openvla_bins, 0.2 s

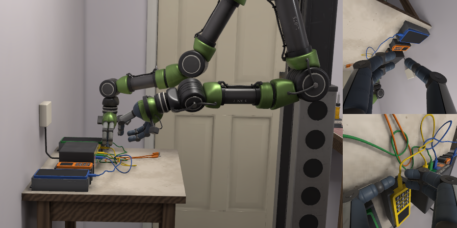R -245 127 2027, -1 87 -49, 8 -49 -87, 17, tips 0 -17 130, 12 16 131, -12 17 131. L -132 58 1577, -60 59 53, -78 -31 -54, 17, tips 0 17 146, 12 -16 147, -12 -17 147. Base. Camera 1347, 3 -98 -17

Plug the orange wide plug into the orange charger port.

133 117 132 128 128 128 34 128 128 128 128 128 128 128 128 128 128 128 128 128 128 128 34 128 128 128 128 128 128 128 128 128 128 128 128
